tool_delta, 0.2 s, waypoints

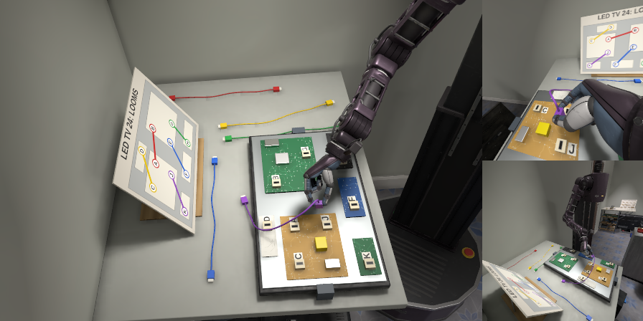R 138 882 571, 3 67 -74, -99 11 6, 5, tips 13 28 104, 13 52 105, 5 38 52, -9 36 47, -18 35 42. Base. Camera 1040, -5 78 63, 100 6 0

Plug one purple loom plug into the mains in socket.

R474482530501503487495t502521492i503480492r500500500l501499501 B500500500
